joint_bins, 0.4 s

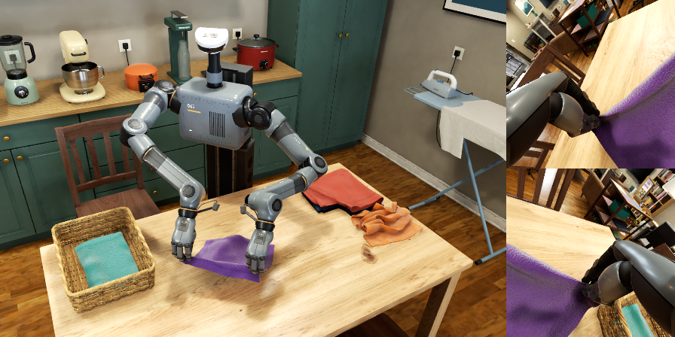R joints 84 14 -95 76 46 -61 91, 614 163 902, 3 1 -100, 99 14 3, 1, tips 16 35 124, 24 51 125, 6 53 125, -13 47 121. L joints 4 56 -12 110 35 -62 33, 572 387 898, 3 1 -100, -100 -8 -3, 0, tips 16 -35 124, 24 -49 124, 6 -51 126, -13 -47 121. Torso joints 672. Base. Camera 1532 722 1915, -80 -29 -53, -36 93 3

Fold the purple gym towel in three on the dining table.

141 142 144 151 138 107 127 0 128 128 128 128 128 128 128 128 128 128 128 128 132 144 146 146 152 111 127 0 128 128 127 128 128 128 128 129 127 128 128 128 127 128 128 128
